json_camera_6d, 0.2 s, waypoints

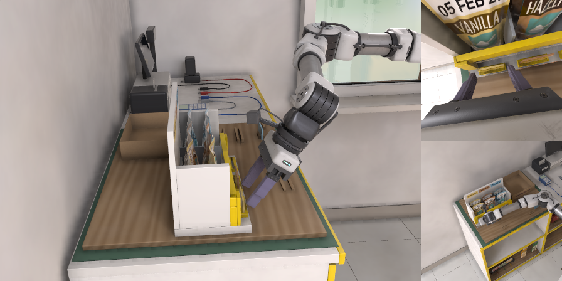R 82 103 904, -54 78 31, -5 -40 91, 69. Base. Camera 527, -3 -92 -40
{"arm": {"position": [0.082, 0.103, 0.904], "rotation": [-0.843, -0.475, -0.253, -0.049, -0.401, 0.915], "gripper": 0.069}, "base": [0.000, 0.000, 0.000]}

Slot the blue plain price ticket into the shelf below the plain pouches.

{"arm": {"position": [0.100, 0.076, 0.898], "rotation": [-0.844, -0.474, -0.253, -0.048, -0.402, 0.914], "gripper": 0.069}, "base": [0.000, 0.000, 0.000]}
